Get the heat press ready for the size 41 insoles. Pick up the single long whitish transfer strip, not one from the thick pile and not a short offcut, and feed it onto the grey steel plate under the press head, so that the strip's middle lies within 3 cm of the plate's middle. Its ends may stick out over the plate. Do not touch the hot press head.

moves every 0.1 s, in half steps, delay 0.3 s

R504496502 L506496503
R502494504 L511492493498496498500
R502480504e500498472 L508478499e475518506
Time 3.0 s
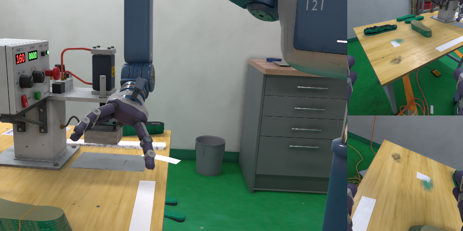C514 R477558413492542410410458489126t500425646i512574647m488574647e491454487 L540552308420532551556507583126t500575645i512426647m488426647e613475333

R502466504e501482470 L508462503e471506506
R501460506e499478468 L508458503e469502505
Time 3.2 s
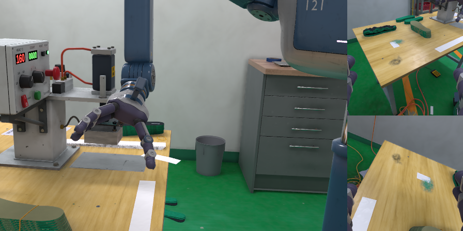C514 R477558413491542410410458489126t500425646i512574647m488574647e491453487 L540552307420533551555507583126t500575645i512426647m488426647e614475333

R503466506e499484468 L508464503e467508505
L506480503
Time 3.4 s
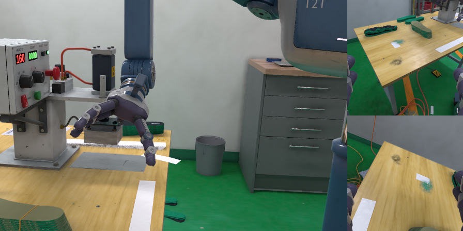C514 R477554413491542410410458489126t500425646i512574647m488574647e491450487 L540548307420533550555507583126t500575645i512426647m488426647e614471333

R502496504 L506494501
hold
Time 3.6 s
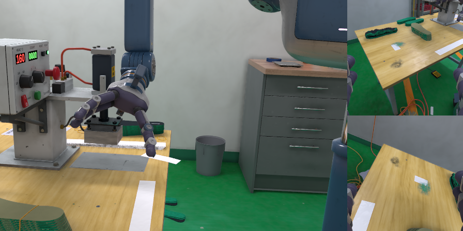C514 R477550413491542410410458489126t500425646i512574647m488574647e491446487 L540544307420533550555507583126t500575645i512426647m488426647e614467332

hold
hold
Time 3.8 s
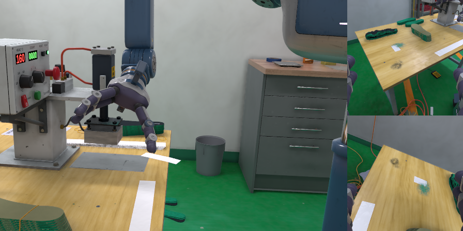C514 R477550413491543410410458489126t500425646i512574647m488574647e491446487 L540544307420533550555507583126t500575645i512426647m488426647e614466333

R503500510504498498500t500503500i500497500m500497500
R502506520513494493500t500512500i500488500m500488500
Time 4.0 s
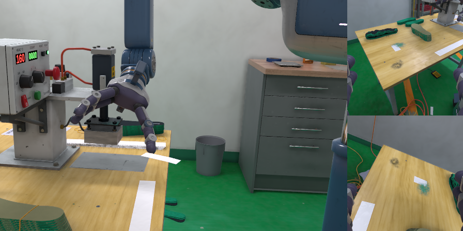C514 R477550413491543410410458489126t500425646i512574647m488574647e491445487 L540544307420533550555507583126t500575645i512426647m488426647e614467332

R503512536523490488500
R506516551531488487500t500503501i500499501m500499501
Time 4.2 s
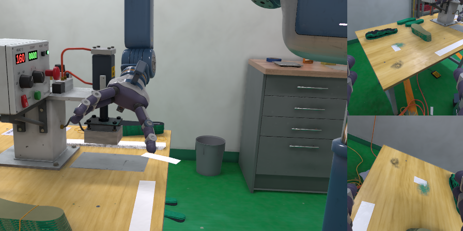C514 R477550414492544410410459488126t500426646i512573647m488573647e491445488 L540544307420533550555507583126t500575645i512426647m488426647e614466332

R506514549531490491500t500510502i500493502m500493502
R505510537522494496500t500500499i500498499m500498499
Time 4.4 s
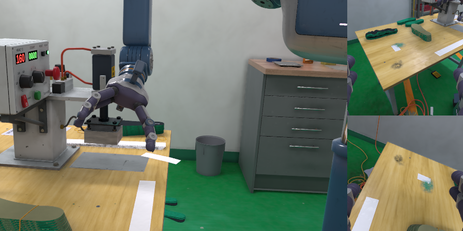C514 R477551417498550414409464481112t500435646i512564647m488564647e491444492 L540544307420533550555507583126t500575645i512426647m488426647e614467332

R504504520512498497500i500499499m500499499
Rt500498498i500501498m500501498
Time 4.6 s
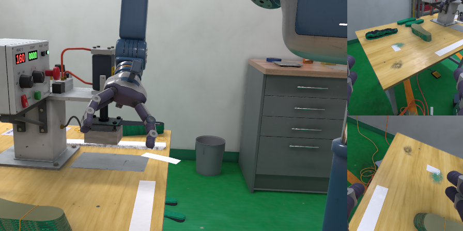C514 R478554422503560420408470474112t500435647i512565648m488565648e492442497 L540544307420533550555507583126t500575645i512426647m488426647e614467332

Rt500508501i500495501m500495501
Rt500501500i500501500m500501500
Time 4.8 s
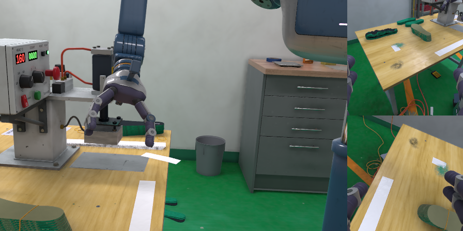C514 R478554424505564423408472471106t500438646i512561647m488561647e492441498 L540544307420533550555507583126t500575645i512426647m488426647e614467332

R503498506t500508501i500494501m500494501
Rt500496499i500502499m500502499
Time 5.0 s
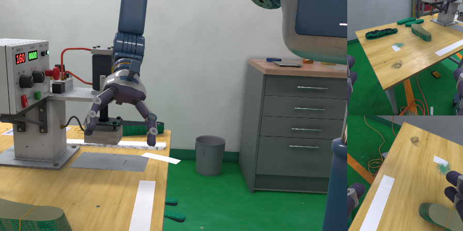C514 R478554424505564423408473471105t500438646i512561647m488561647e492441498 L540544307420533550555507583126t500575645i512426647m488426647e614467332

R505502507502500500500
R511514513506500499500
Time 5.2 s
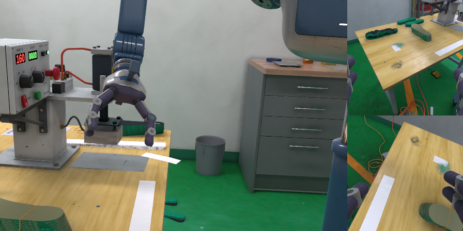C514 R478554424505564423408473471102t500441646i512560648m488560648e492441498 L540544307420533550555507583126t500575645i512426647m488426647e614466332

R526534528517500493500
R542556548529500489500
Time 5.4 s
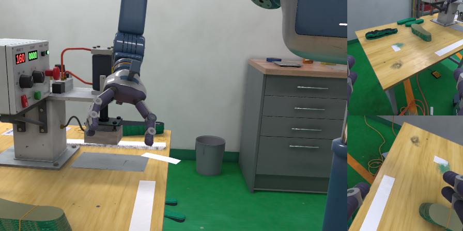C514 R478555424505564424408473471103t500440646i512560647m488560647e492441498 L540544307420533550555507583126t500575645i512426647m488426647e614466332

R558576567541498486500
R567590586552500484500
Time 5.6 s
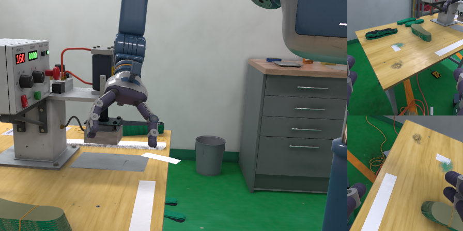C514 R480558426507568427408477469106t500438645i512561647m488561647e492441498 L540544307420533550555507583126t500575645i512426647m488426647e614466332

R575598609561500487500
R575598625567500492500
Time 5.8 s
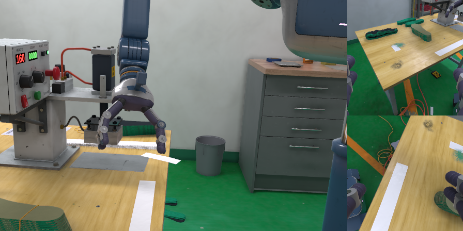C514 R486566433512577438407487466106t500438645i512561647m488561647e491443496 L540544307420533550555507583126t500575645i512426647m488426647e614466332

R572592639572502500500
R561578648571502514500
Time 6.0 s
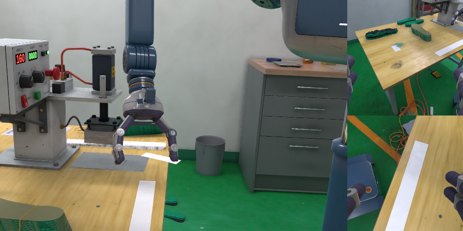C514 R494577445517588456407500464106t500438645i512561647m488561647e490446494 L540544307420533550555507583126t500575645i512426647m488426647e614466332

R538558640564500530500
R523546628555498539500
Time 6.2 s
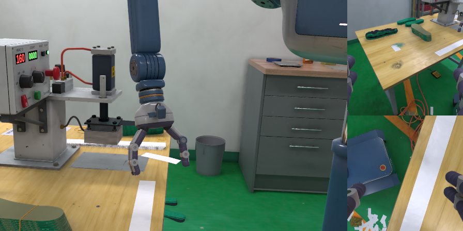C514 R500587460518596480407511466106t500438645i512561647m488561647e489450490 L540544307420533550555507583126t500575645i512426647m488426647e614466332

R507528601540496546500
R494514570526494548500
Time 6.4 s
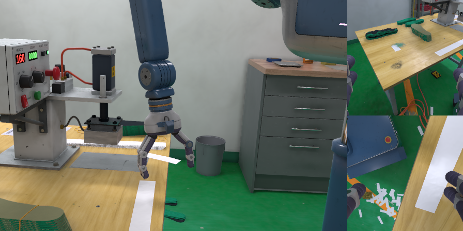C514 R502592475509600502406509468106t500438645i512561647m488561647e488454487 L540544307420533550555507583126t500575645i512426647m488426647e614466332

R488506541510492549500
R491500515496492548500
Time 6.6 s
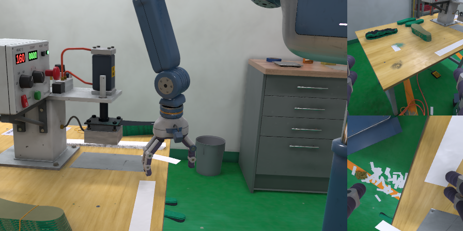C514 R502596486493598517405498468106t500438645i512561647m488561647e488460483 L540544307420533550555507583126t500575645i512426647m488426647e614466332

R497494492482494543500
R504492474473494534500
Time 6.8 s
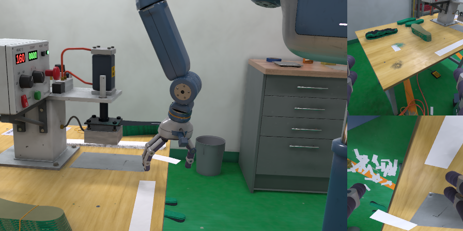C514 R500596490475595520408483465106t500438645i512561647m488561647e488466479 L540544307420533550555507583126t500575645i512426647m488426647e614466332

R511488465467496527500
R517486463466498519500
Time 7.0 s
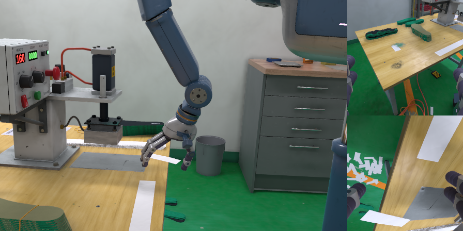C514 R499596489460591514413467465106t500438645i512561647m488561647e489471475 L540544307420533550555507583126t500575645i512426647m488426647e614466332

R519486466467498513500
R516488473473498510500
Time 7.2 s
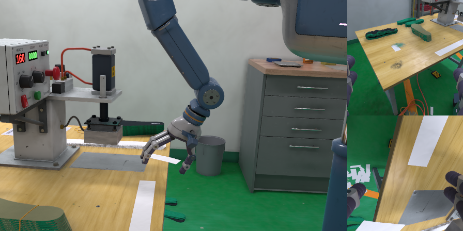C514 R499595485451587503417454468106t500438645i512561647m488561647e490476472 L540544307420533550555507583126t500575645i512426647m488426647e614466332

R514492483481500506500
R509496493490500501500
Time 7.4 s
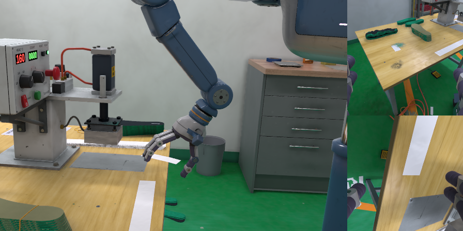C514 R501593481447584492420447474106t500438645i512561647m488561647e491479470 L540544307420533550555507583126t500575645i512426647m488426647e614466332

hold
hold
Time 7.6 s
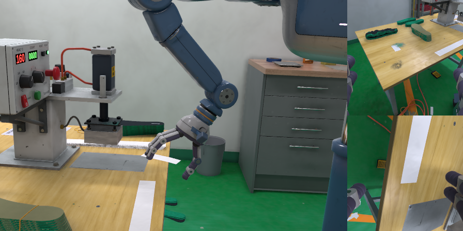C514 R502592478445582486421443478106t500438645i512561647m488561647e492481469 L540544307420533550555507583126t500575645i512426647m488426647e614466332

hold
hold
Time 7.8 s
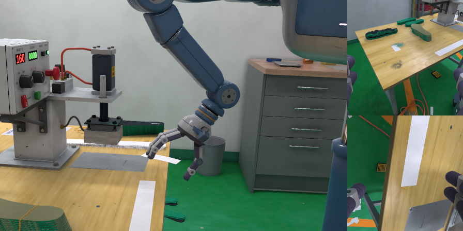C514 R503592477445582485421443478106t500438645i512561647m488561647e491481470 L540544307420533550555507583126t500575645i512426647m488426647e614466332

hold
R505500507
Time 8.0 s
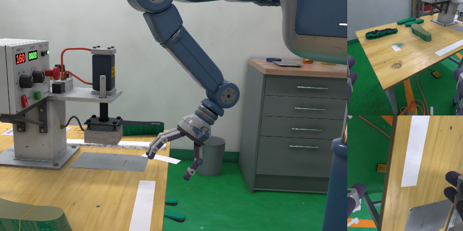C514 R503592478445582485421443478106t500438645i512561647m488561647e491481470 L540544307420533550555507583126t500575645i512426647m488426647e614466332

hold
hold
hold
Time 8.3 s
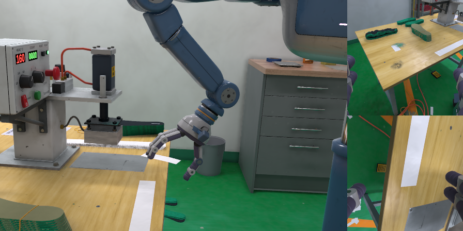C514 R503592478445582485421443478106t500438645i512561647m488561647e491482471 L540544307420533550555507583126t500575645i512426647m488426647e614466332

R498510504t500512500i500489500m500489500
R492522503i500488500m500488500
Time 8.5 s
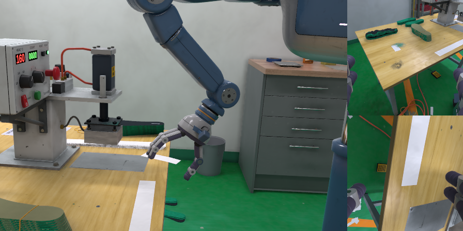C514 R503592478445582485421443478106t500438645i512561647m488561647e491482471 L540544307420533550555507583126t500575645i512426647m488426647e614466332

R486534505500500502500t500505500i500499500m500499500
R485544507t500509501i500495501m500495501
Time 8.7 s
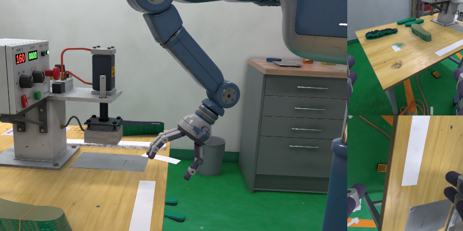C514 R503592478445582485421443478106t500438645i512561647m488561647e491482471 L540544307420533550555507583126t500575645i512426647m488426647e614466332

R483550507t500497500i500497500m500497500
R483550507t500499500i500496500m500496500
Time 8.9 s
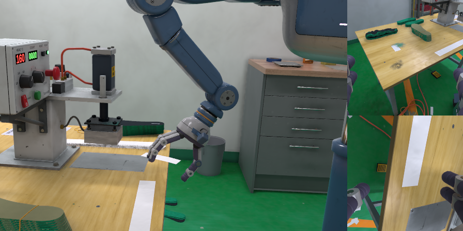C514 R501595478445582485421443478088t500447645i512552647m488552647e491485471 L540544307420533550555507583126t500575645i512426647m488426647e614466332

R488546505t500500499i500498499m500498499
R492540503t500507500i500495500m500495500
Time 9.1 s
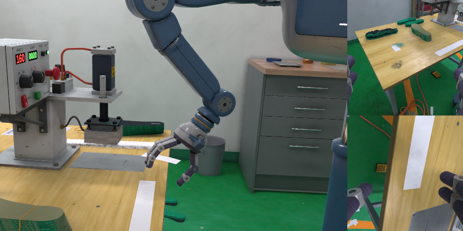C514 R499600479444582485421442478087t500449646i512553647m488553647e492488472 L540544307420533550555507583126t500575645i512426647m488426647e614466332

R496530502t500518500i500487500m500487500
R502520502t500503500i500497500m500497500
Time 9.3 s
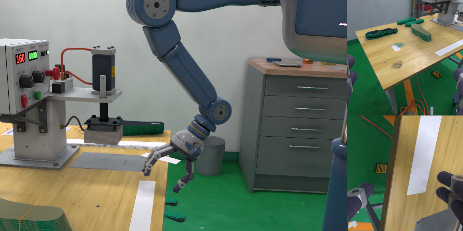C514 R497606479444582485421442478086t500447646i512550647m488550647e492492472 L540544307420533550555507583126t500575645i512426647m488426647e614466332

R510510501502504500500t500496500i500503500m500503500
R520506500502506500500i500505500m500505500
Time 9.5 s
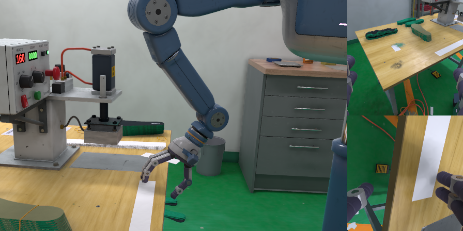C514 R496610479444582485421442478079t500451646i512548647m488548647e493495471 L540544307420533550555507583126t500575645i512426647m488426647e614466332

R527504494500510502500i500503500m500503500
R533504491500514504500
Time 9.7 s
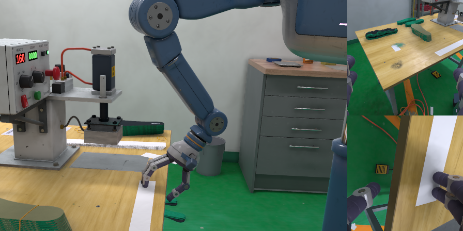C514 R496611479444581485421442479072t500457646i512546647m488546647e494496470 L540544307420533550555507583126t500575645i512426647m488426647e614466332

R539504489499516506500
R541504492499518510500i500498500m500498500
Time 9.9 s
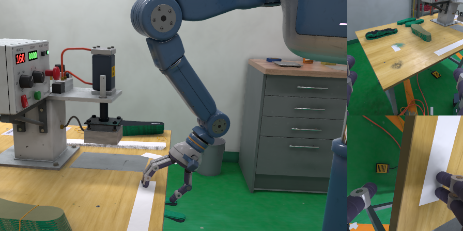C514 R498611479443581487421442481082t500451646i512550647m488550647e497498465 L540544307420533550555507583126t500575645i512426647m488426647e614467332

R539504491499518512500i500497500
R533504493499516512500m500497500
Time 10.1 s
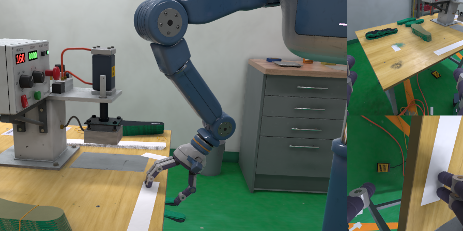C514 R502612477441580490421440486084t500450646i512552646m488552647e502500458 L540544307420533550555507583126t500575645i512426647m488426647e614466332

R527506494499512514500i500497500m500497500
R518506496499508516500
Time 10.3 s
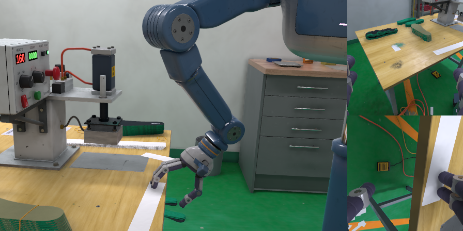C514 R506612476437577493423437491084t500450646i512552646m488552646e509504451 L540544307420533550555507583126t500575645i512426647m488426647e614466332

R508496499500504518500i500497500m500497500
R498482502500502518500i500497501
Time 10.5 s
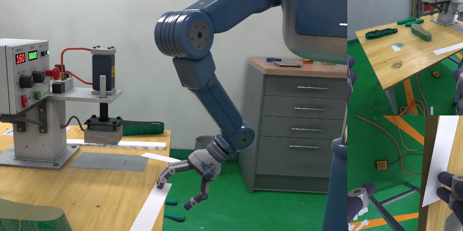C514 R509613475433574496426433496083t500450646i512551646m488551646e515507446 L540544307420533550555507583126t500575645i512426647m488426647e614466332

R490472501500500518500i500499500m500499500
R484468501499500516500
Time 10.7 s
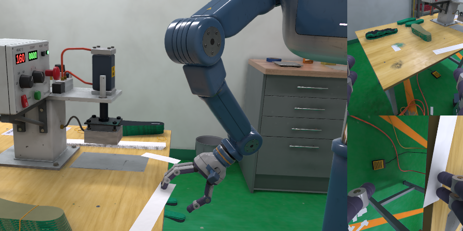C514 R510613475429570498430429498082t500450646i512550646m488550646e519509445 L540544307420533550555507583126t500575645i512426647m488426647e614466332

R480472502499500514500i500501500m500501500
R482480502501500510500
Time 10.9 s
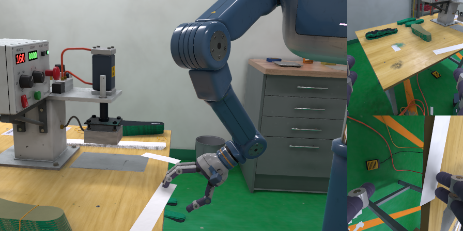C514 R509611475424565498435424498081t500450646i512548647m488548646e520510444 L540544307420533550555507583126t500575645i512426647m488426647e614466332

R488490503501500508500
R494496501
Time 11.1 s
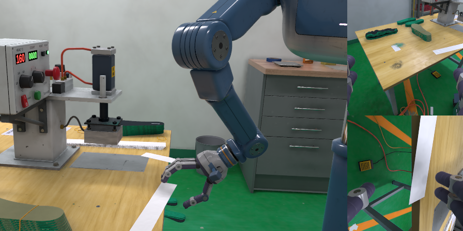C514 R507607474421561498439421498081t500450646i512548646m488548646e520509444 L540544307420533550555507583126t500575645i512426647m488426647e614466332

R500498502
hold
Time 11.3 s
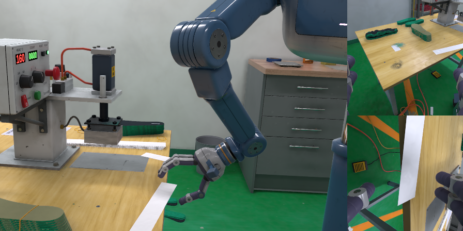C514 R505605474419558498442419498081t500450646i512549647m488549646e519508444 L540544307420533550555507583126t500575645i512426647m488426647e614466332

R502498502
hold
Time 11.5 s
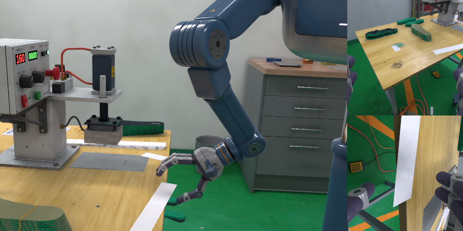C514 R504605474418557498443418498081t500450646i512549647m488549646e519508444 L540544307420533550555507583126t500575645i512426647m488426647e614466332

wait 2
Rt500519500i500483500m500484500
Rt500518502i500488502m500489502
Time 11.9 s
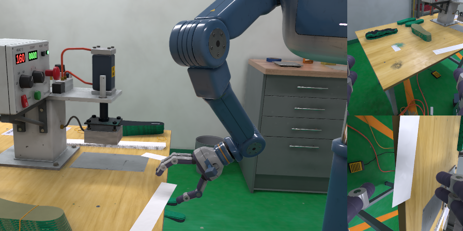C514 R504605474418557498443418498081t500450646i512549647m488549646e519508444 L540544307420533550555507583126t500575645i512426647m488426647e614466332

Rt500518501i500489502m500490502
Rt500517500i500490502m500491502
Rt500518499i500489501m500489501
